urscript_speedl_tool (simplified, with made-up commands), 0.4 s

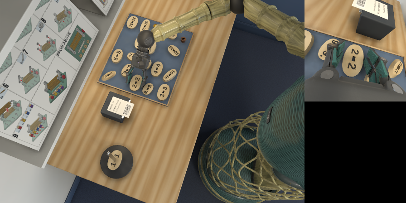R -87 1327 563, -25 71 -66, -94 -1 34, 65. Base. Camera 1369, 0 95 32, 100 0 0

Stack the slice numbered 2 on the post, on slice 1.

speedl(in_tool([-0.005, 0.000, 0.005, 0.00, 0.00, 0.00]), a=5)
rq_move(107)
set_base([0.000, 0.000, 0.000])
